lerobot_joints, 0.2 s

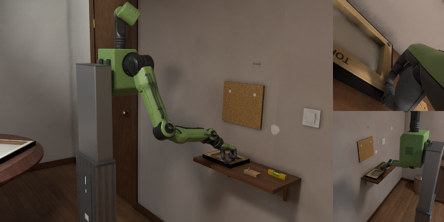R joints 3 24 79 -38 14, 521 -392 903, 13 -27 -95, 97 -15 18, 0, tips 17 37 104, 20 53 106, 7 45 64, -10 42 57. Torso joints 899. Base. Camera -790 -1493 1517, 60 78 -19, 79 -61 2
{"j1.pos": 2.9, "j2.pos": 23.9, "j3.pos": 79.2, "j4.pos": -38.2, "j5.pos": 13.7, "grip.pos": 0, "thumb_x.pos": 17.2, "thumb_y.pos": 37.0, "thumb_z.pos": 104.2, "index_x.pos": 19.7, "index_y.pos": 52.8, "index_z.pos": 106.2, "middle_x.pos": 6.5, "middle_y.pos": 44.7, "middle_z.pos": 64.4, "ring_x.pos": -10.1, "ring_y.pos": 42.5, "ring_z.pos": 57.4, "t1.pos": 898.8, "forward.pos": 0.0, "left.pos": 0.0, "turn_left.pos": 0.0}

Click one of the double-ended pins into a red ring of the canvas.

{"j1.pos": 3.5, "j2.pos": 23.7, "j3.pos": 76.0, "j4.pos": -36.4, "j5.pos": 13.0, "grip.pos": 0, "thumb_x.pos": 17.3, "thumb_y.pos": 39.3, "thumb_z.pos": 105.1, "index_x.pos": 20.1, "index_y.pos": 48.3, "index_z.pos": 105.9, "middle_x.pos": 6.6, "middle_y.pos": 44.9, "middle_z.pos": 64.3, "ring_x.pos": -10.0, "ring_y.pos": 42.5, "ring_z.pos": 57.3, "t1.pos": 897.9, "forward.pos": -0.1, "left.pos": 0.0, "turn_left.pos": 0.0}
